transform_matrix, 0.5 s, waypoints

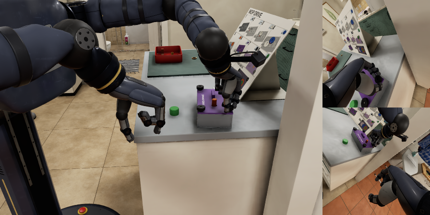R 452 -107 1006, 0 0 -100, 69 72 0, 27, tips 15 17 124, 15 75 125, 6 43 74, -10 41 66, -21 39 59. L 588 171 952, 0 0 -100, -24 -97 0, 20, tips 15 -28 124, 24 -63 126, 6 -63 126, -10 -40 66, -21 -39 60. Base. Camera 656 -509 1286, -34 83 -45, 93 36 -4
right matrix: -0.721 0.693 0.003 0.452 0.693 0.721 -0.001 -0.107 -0.003 0.002 -1.000 1.006; gripper: 0.027; thumb: 0.015 0.017 0.124; index: 0.015 0.075 0.125; middle: 0.006 0.043 0.074; ring: -0.010 0.041 0.066; little: -0.021 0.039 0.059
left matrix: 0.970 -0.241 0.002 0.588 -0.241 -0.970 -0.002 0.171 0.003 0.001 -1.000 0.952; gripper: 0.020; thumb: 0.015 -0.028 0.124; index: 0.024 -0.063 0.126; middle: 0.006 -0.063 0.126; ring: -0.010 -0.040 0.066; little: -0.021 -0.039 0.060
base: 0.000 0.000 0.000

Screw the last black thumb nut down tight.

right matrix: -0.721 0.693 0.003 0.451 0.693 0.721 -0.001 -0.107 -0.003 0.001 -1.000 1.006; thumb: 0.015 0.018 0.124; middle: 0.006 0.043 0.073; little: -0.021 0.038 0.059
left matrix: 0.788 -0.615 0.002 0.588 -0.615 -0.788 0.000 0.171 0.002 -0.001 -1.000 0.951; gripper: 0.001; thumb: 0.017 -0.049 0.117; index: 0.022 -0.051 0.122; middle: 0.005 -0.052 0.121; ring: -0.010 -0.040 0.063; little: -0.021 -0.039 0.057
